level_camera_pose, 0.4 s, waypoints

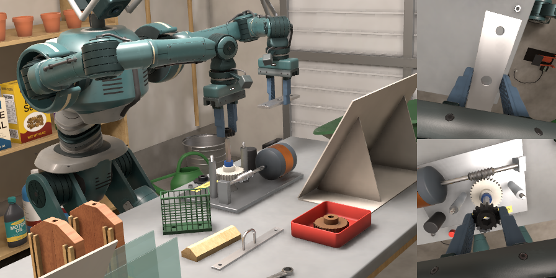R 20 456 1671, 1 100 0, -63 1 -78, 37. L 180 454 1968, 0 100 1, -78 -1 62, 40. Base. Camera 625, -2 27 96, 100 6 0
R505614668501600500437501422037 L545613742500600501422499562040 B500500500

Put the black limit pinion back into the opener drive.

R505616668501600500434501425000 L545613742500600501422499562030
